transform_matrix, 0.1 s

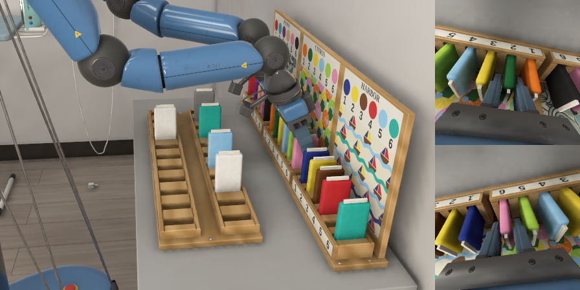R 675 -222 931, 42 0 -91, 1 100 0, 27. L 675 -66 931, 42 0 -91, 1 100 0, 27. Base. Camera 311 -1162 1412, 16 88 -44, 99 -16 3
right matrix: -0.907 0.007 0.420 0.675 0.006 1.000 -0.003 -0.222 -0.420 0.000 -0.907 0.931; gripper: 0.027
left matrix: -0.908 0.005 0.418 0.675 0.005 1.000 -0.002 -0.066 -0.418 0.000 -0.908 0.931; gripper: 0.027
base: 0.000 0.000 0.000

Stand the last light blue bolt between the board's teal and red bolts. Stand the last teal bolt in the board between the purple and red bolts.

right matrix: -0.907 0.008 0.422 0.648 0.007 1.000 -0.003 -0.221 -0.422 0.000 -0.907 0.959
left matrix: -0.908 0.006 0.419 0.648 0.005 1.000 -0.002 -0.065 -0.419 0.000 -0.908 0.957; gripper: 0.026
